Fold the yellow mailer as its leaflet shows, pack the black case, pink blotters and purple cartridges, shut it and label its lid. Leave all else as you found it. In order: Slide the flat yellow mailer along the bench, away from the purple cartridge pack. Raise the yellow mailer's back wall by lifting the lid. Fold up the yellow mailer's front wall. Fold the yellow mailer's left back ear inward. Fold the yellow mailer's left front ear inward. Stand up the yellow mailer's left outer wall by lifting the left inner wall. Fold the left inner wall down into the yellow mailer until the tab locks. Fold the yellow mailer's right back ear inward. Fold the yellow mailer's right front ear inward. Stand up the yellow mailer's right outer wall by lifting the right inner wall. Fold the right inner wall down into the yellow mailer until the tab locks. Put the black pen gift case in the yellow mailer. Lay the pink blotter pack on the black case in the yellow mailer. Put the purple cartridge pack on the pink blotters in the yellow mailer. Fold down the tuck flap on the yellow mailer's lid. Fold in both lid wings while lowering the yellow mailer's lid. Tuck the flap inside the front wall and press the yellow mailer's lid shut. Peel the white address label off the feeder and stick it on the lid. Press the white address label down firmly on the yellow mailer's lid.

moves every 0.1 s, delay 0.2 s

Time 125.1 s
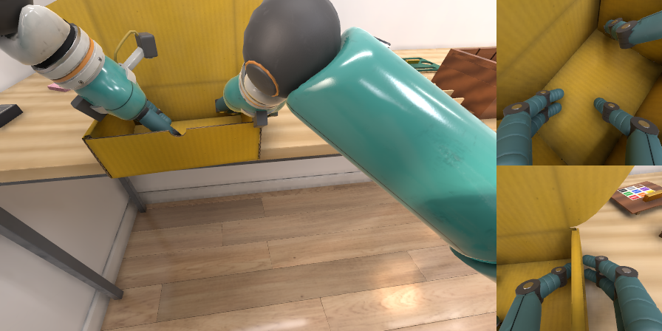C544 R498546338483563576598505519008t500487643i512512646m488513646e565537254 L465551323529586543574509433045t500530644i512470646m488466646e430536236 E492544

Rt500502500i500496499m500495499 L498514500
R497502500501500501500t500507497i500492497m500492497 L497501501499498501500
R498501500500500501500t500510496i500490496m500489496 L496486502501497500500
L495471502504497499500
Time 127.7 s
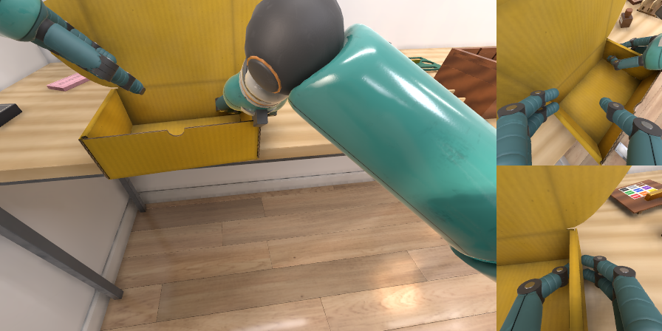C544 R497546339482563576598506518006t500488644i512510646m488511646e564536254 L454525320532576556578512439060t500539646i512462646m488462647e426535238 E492544

R494502524500503500500t500508497i500494498m500493498
R494502524501503500500e489491516
R495501519501503500500i500495498
R497502513i500494498
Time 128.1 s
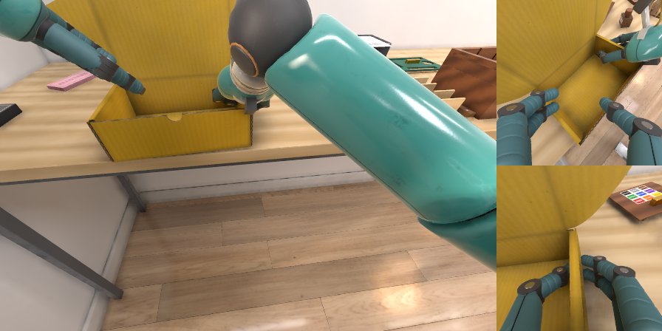C544 R495546349485563576599506514005t500488644i512509646m488511646e559533260 L454525320532576556578512439060t500539646i512462646m488462647e426535238 E492544

R499502507i500495498
hold
Rt500510496i500493497m500492497
Rt500511495i500492497m500491496
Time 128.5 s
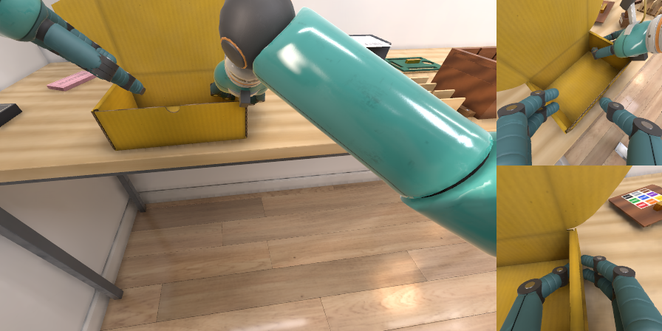C544 R494546353486563576599506513005t500488644i512510646m488511646e557531263 L454525320532576556578512439060t500539646i512462646m488462647e426535238 E492544

Rt500509496i500494497m500493497
R500501500t500503499i500498499m500498499
Rt500499500i500501500m500501500
Rt500497500i500502500m500502500
Rt500496500i500503500m500503500
Rt500496500i500504500m500504500
Rt500489501i500512500m500511500
Rt500492501
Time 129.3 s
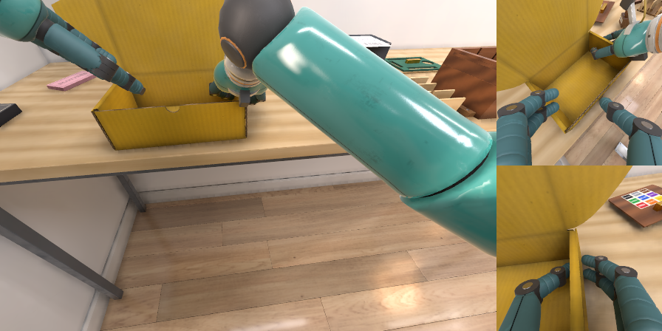C544 R494546353486563576599506513013t500484644i512512646m488514646e557532263 L454525320532576556578512439060t500539646i512462646m488462647e426535238 E492544

Rt500494501i500509501
hold
hold
R500500500t500499500
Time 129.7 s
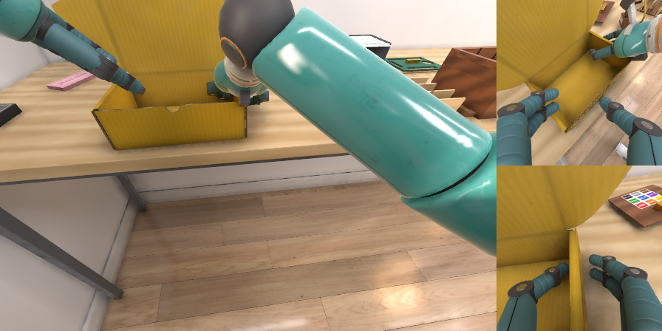C544 R494546353486563576599506513031t500476645i512523647m488524646e557532263 L454525320532576556578512439060t500539646i512462646m488462647e426535238 E492544

R500498500500500500500t500495500i500504500m500504500
R501492497499500500500t500487500i500513500m500513500
R501484494498500499500t500486500i500514500m500514500
R501474489495500498500t500490500
R502465484492500498500m500505500e493490514
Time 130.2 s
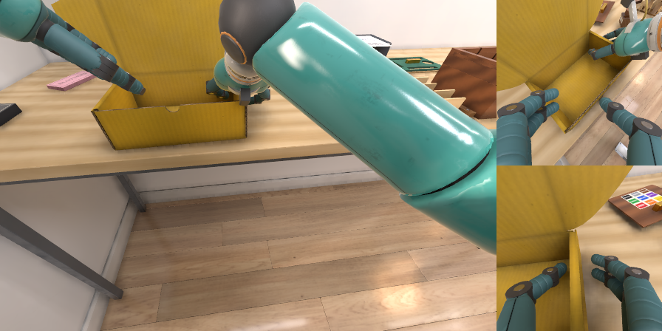C544 R494544352487564575599506513045t500468645i512530647m488531647e557531263 L454525320532576556578512438060t500539646i512462646m488462647e426535238 E492544

R503456481489499498500e490485520
R503455480489499497500e486482521
R501470486493499498500e489486514
R500489494497500499500
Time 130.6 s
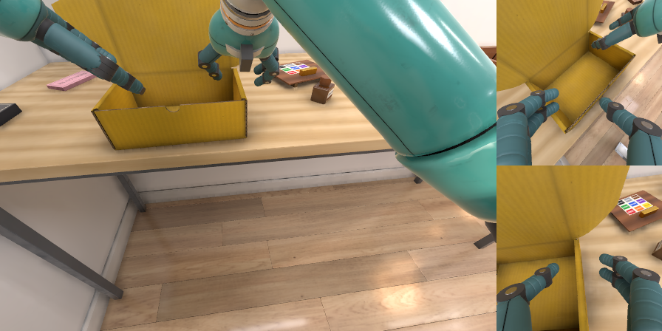C544 R495528345488573567599504513060t500461645i512538647m488538646e552526270 L454525320532576556578512438060t500539646i512462646m488462647e426534238 E492544

hold
hold
hold
hold
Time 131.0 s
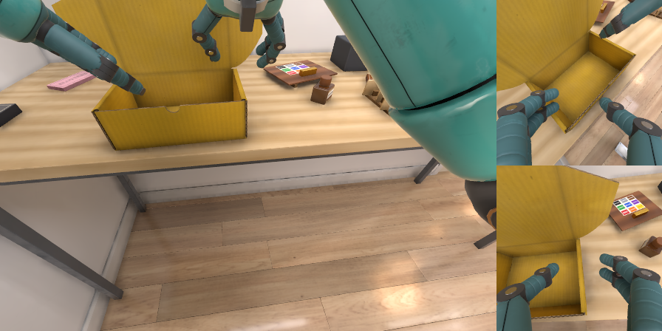C544 R495523342489576564599503513060t500461645i512538647m488538646e551524271 L454525320532576556578512438060t500539646i512462646m488462647e426535238 E492544

R500499501
R499498501
hold
R500500500
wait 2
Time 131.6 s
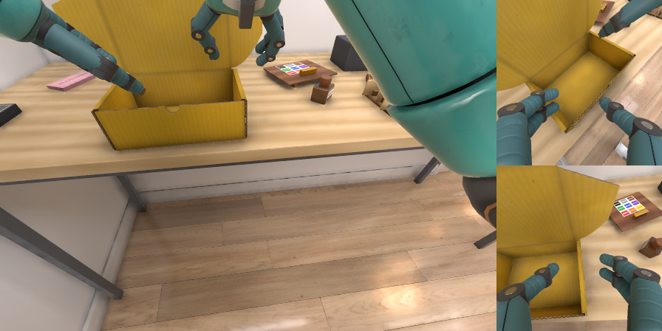C544 R495523342489576564599503513060t500461645i512538647m488538646e551524272 L454525320532576556578512438060t500539646i512462646m488462647e426535238 E492544

R528498493503498500500t500495500i500505500m500505500
R556496486505496501500
R569496483507496501500e559519475
R568495483507496501500e561514472
R567495483507496500500e560510466
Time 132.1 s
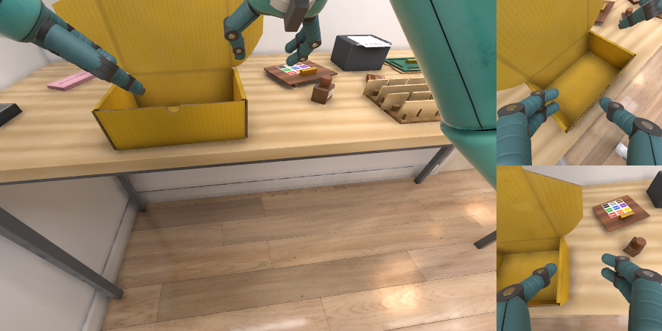C544 R514521338485572568598503517068t500457645i512542647m488542646e567530265 L454525320533576556578512438060t500539646i512462646m488462647e426535238 E492544

R567494483507496500500e557507459
R568495483507496500500e556503453
R567496483507495501500e554498448
R567496483507495501500e550494442
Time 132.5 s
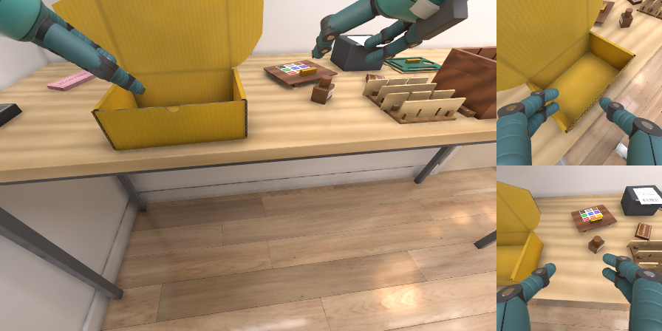C544 R542519330481564574597502524069t500456645i512543647m488542646e592533248 L454525320533576556578512438060t500539646i512462646m488462647e426535238 E492544

R563495484506496500500e541491444
R540496489504498500500e524492463
R514499496502500500500e508497486
hold
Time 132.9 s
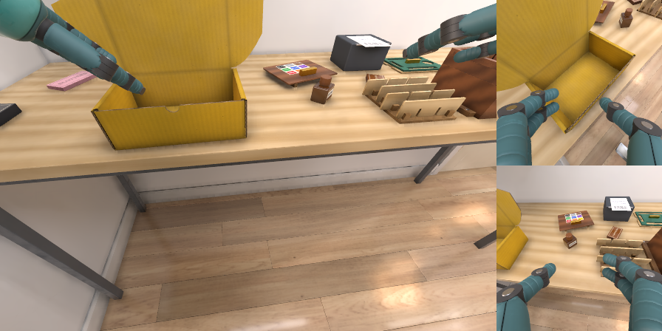C544 R566516324475557578595500530069t500456645i512543647m488542646e609530227 L454525320532576556578512438060t500539646i512462646m488462647e426535238 E492544

hold
hold
B495495500
B487487500
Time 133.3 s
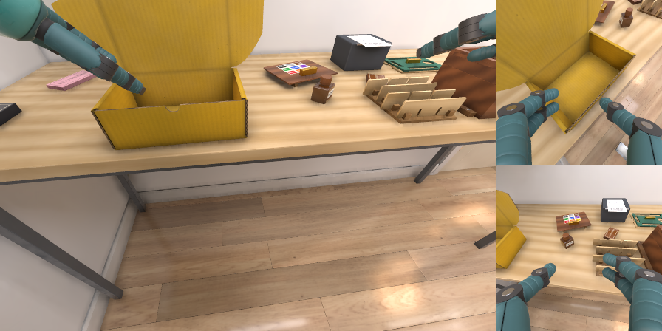C544 R567516324476557578595500530069t500456645i512543647m488542646e609530226 L454525320532576556578512438060t500539646i512462646m488462647e426535238 E492544

B479479500
B475474500
B474473500
B479478500
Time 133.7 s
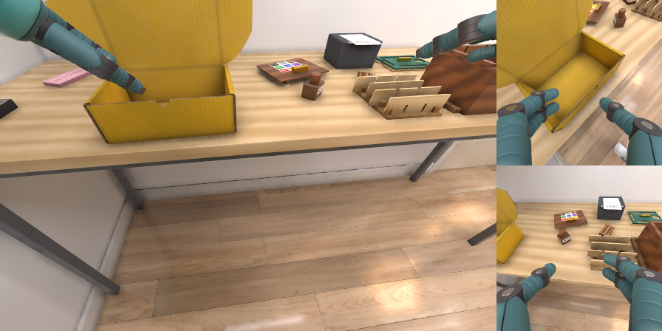C544 R567516324476557578596500530069t500456645i512543647m488542646e609530227 L454525320533576556578512438060t500539646i512462646m488462647e426535238 E492544

B487487500
hold
hold
hold
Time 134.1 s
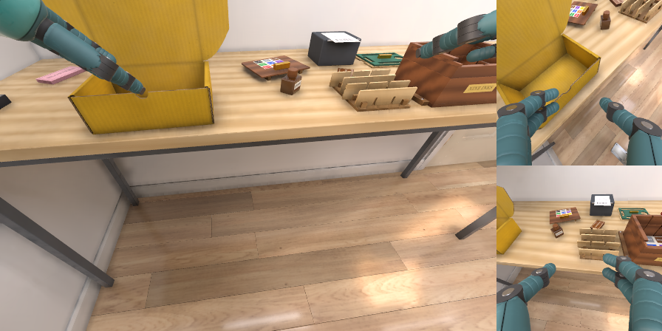C544 R567516324475557579595500530069t500456645i512543647m488542646e609530227 L454525320532576556578512439060t500539646i512462646m488462647e426535238 E492544

hold
hold
hold
hold
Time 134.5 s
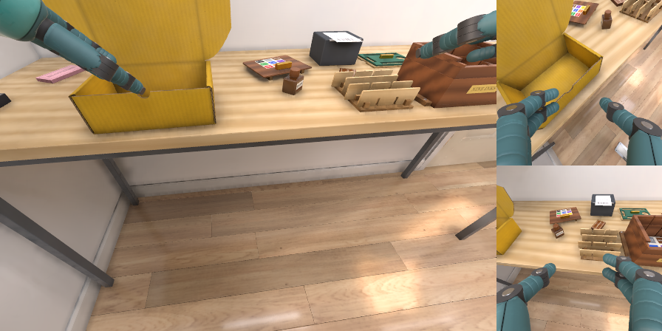C544 R567516324476557578596500530069t500456645i512543647m488542646e609530227 L454525320532576556578512438060t500539646i512462646m488462647e426535238 E492544

hold
E513493
E540479
E574461
E604446
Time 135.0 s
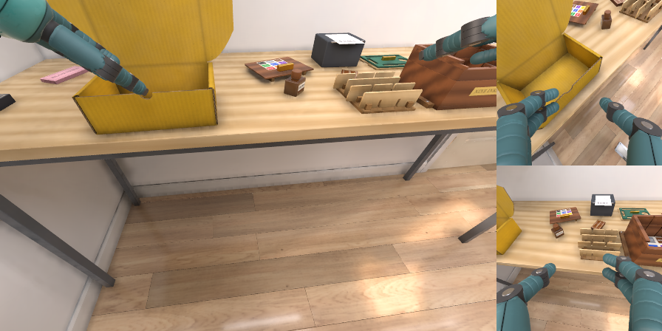C542 R571517320480557580597500525069t500456645i512543647m488542646e609530221 L459526322535576554575512435060t500539646i512462646m488462647e427535241 E495542

E619438
E617439
E596450
E561468
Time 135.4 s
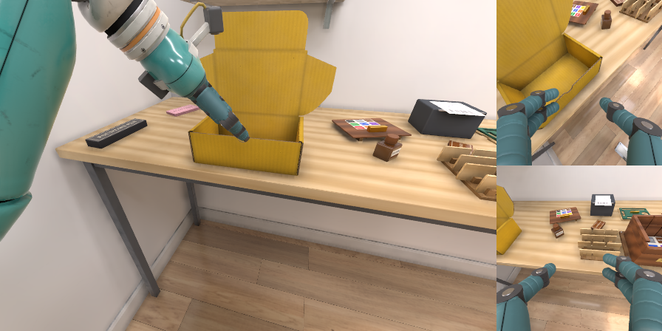C528 R604522277517557580598500479069t500456645i512543647m488542646e594536171 L505531329556576533538512408060t500539646i512462646m488462647e440540270 E522529

hold
hold
hold
hold
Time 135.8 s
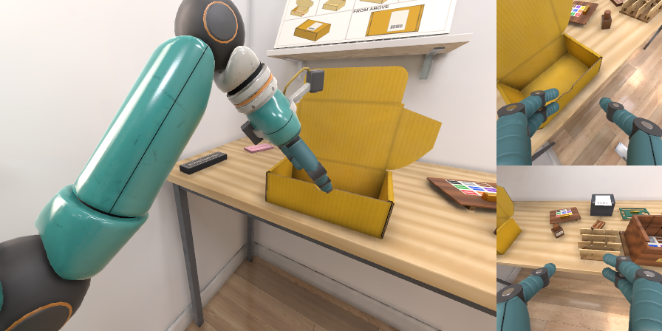C522 R612525254533557575591500459069t500456645i512543647m488542646e580538152 L525533325561576521518512402060t500539646i512462646m488462647e450543281 E534522

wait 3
Le488496510
Le475491521
Le469486526
Le469483527
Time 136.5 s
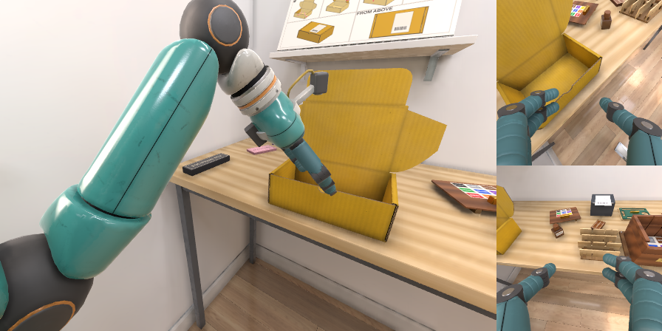C522 R613525253534557575591500459069t500456645i512543647m488542646e580538152 L526533325561576521518512402060t500539646i512462646m488462647e445541286 E534522

Le470480527
Le472478526
L500500501e474475526
L499500501e475472525
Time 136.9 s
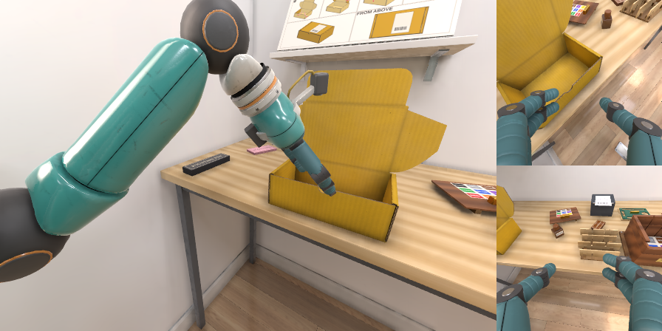C522 R613525253534557575591500459069t500456645i512543647m488542646e580538152 L526533325561576521518512402060t500539646i512462646m488462647e433533297 E534522

Le477470523
Le480468522
Le482467521
L499501500500500500500e485468518
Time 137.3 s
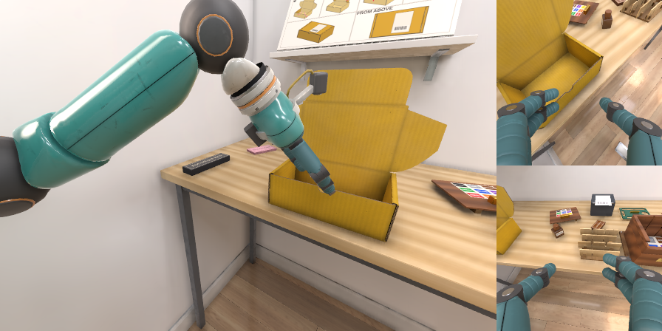C522 R613525253534557575591500459069t500456645i512543647m488542646e580538152 L526533325561576521518512402060t500539646i512462646m488462647e423520307 E534522

Le491479510
hold
hold
hold
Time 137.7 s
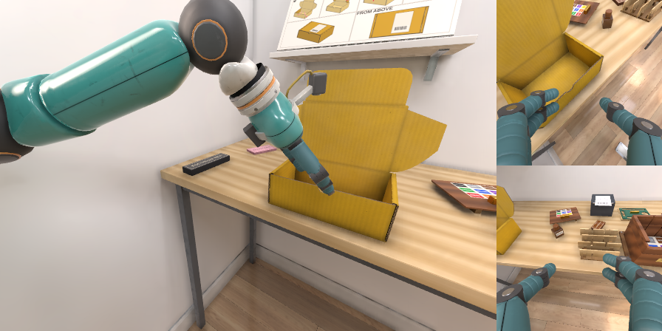C522 R613525253534557575591500459069t500456645i512543647m488542646e580538152 L526533325561576521518512402060t500539646i512462646m488462647e419511312 E534522

hold
L491502514503508503500t500504500i500496500m500496500
L481504527507516505500
L476503533509520506500t500503500
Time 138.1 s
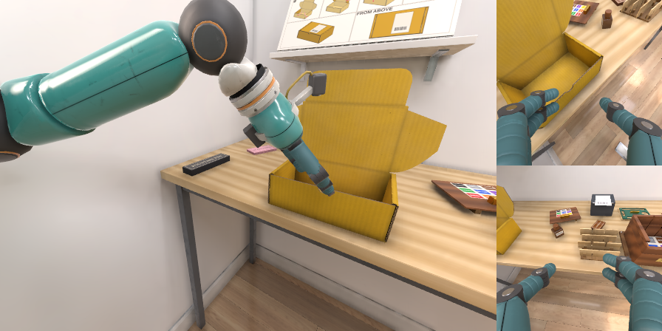C522 R613525253534557575591500459069t500456645i512543647m488542646e580538152 L524534327561577519513514402061t500540646i512462646m488462647e417510313 E534522

L476503533509521507500
L477503533509522507500
L477504532510522507500
L477504532511524508500
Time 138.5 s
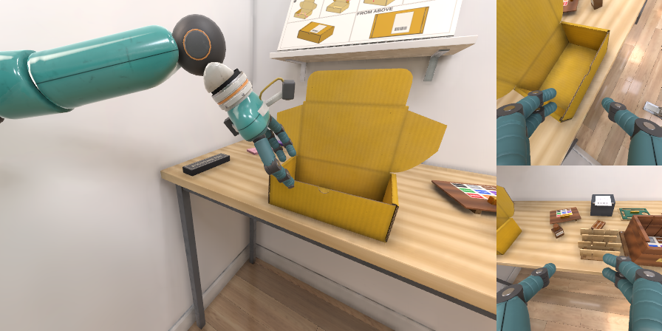C522 R613525253534557575591500459069t500456645i512543647m488542646e580538152 L514536340558581511481526405067t500542646i512459646m488459647e410500314 E534522

L477504531511525509500
L477504531511525509500
L478504531512526509500
L478504532512526509500
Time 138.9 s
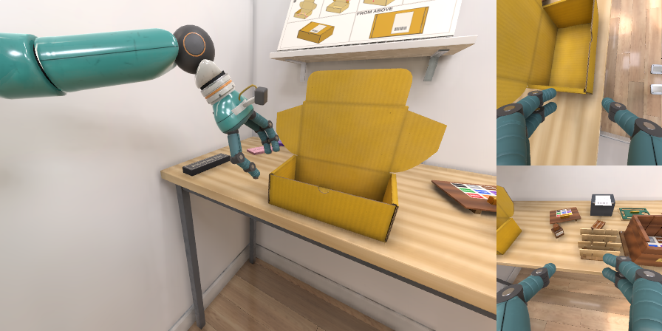C522 R613525253534557575591500459069t500456645i512543647m488542646e580538152 L504538354551586505447536423067t500542646i512459646m488459647e409495316 E534522

L477504532512527509500
L477504531512527509500
L478504531512527509500
L478504531512526509500
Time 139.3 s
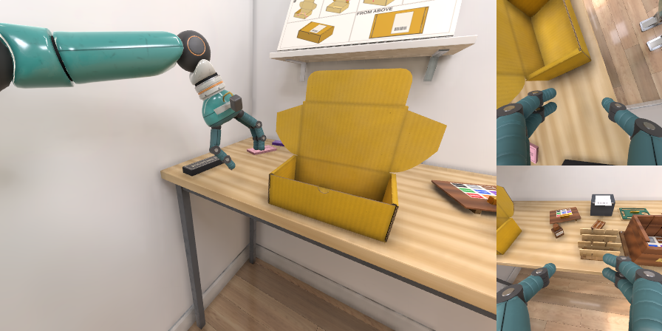C522 R613525253534557575591500459069t500456645i512543647m488542646e580538152 L494539367541591502418538457067t500542646i512458646m488459647e413491319 E534522

L478504531512526509500
L477503531511526509500
L477504530511525508500
L478504530511524508500
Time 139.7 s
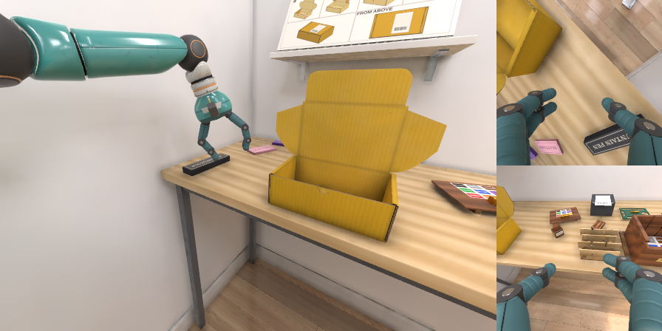C522 R613525253534557575591500459069t500456645i512543647m488542646e580538152 L484541380530595504405530497067t500542646i512458646m488459647e419488321 E534522

L478504531511523508500
L478503531510523508500
L477504531510522507500
L478505531510520507500
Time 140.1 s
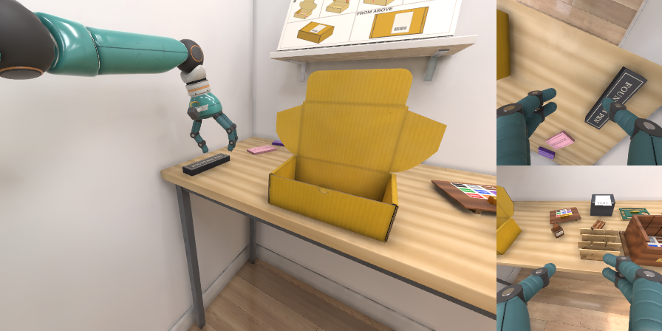C522 R613525253534557575591500459069t500456645i512543647m488542646e580538152 L475543394522597509408517534067t500542646i512458646m488459647e425486323 E534522

L479504529509518506500
L487502518505512504500
L495500506502504502500
hold
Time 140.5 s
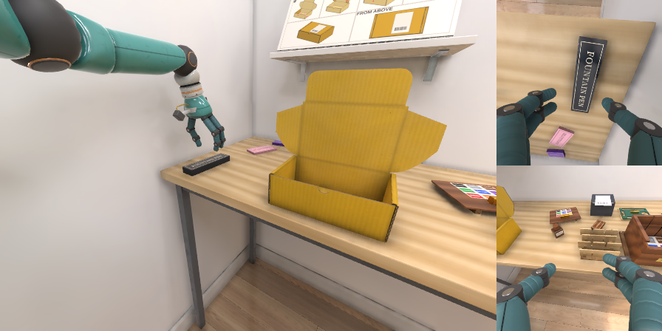C522 R613525253534557575591500459069t500456645i512543647m488542646e580538152 L466545405517597515418506557067t500542646i512458646m488459647e434484325 E534522

L499500500
hold
hold
L500499500
L500498500
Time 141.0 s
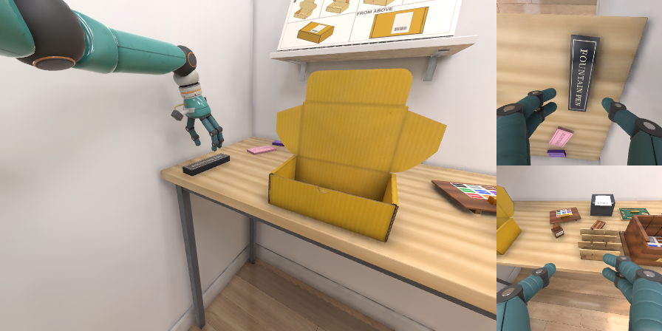C522 R613525253534557575591500459069t500456645i512543647m488542646e580538152 L466545405517597516418505557067t500542646i512458646m488459647e433484325 E534522

hold
hold
hold
L500517501500501500500
L500533501500502500500t500497500i500503500m500503500
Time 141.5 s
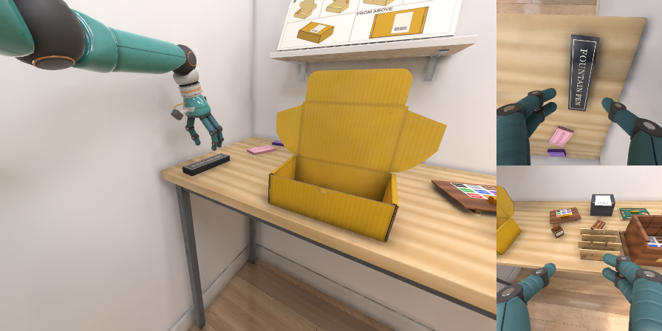C522 R613525253534557575591500459069t500456645i512543647m488542646e580538152 L466544405517597516418505557067t500542646i512458646m488459647e433484325 E534522

L501534500t500496500
L501523501t500497500i500503500
L500516500t500495499i500504500m500504499
L500514500t500499500i500501500m500501500
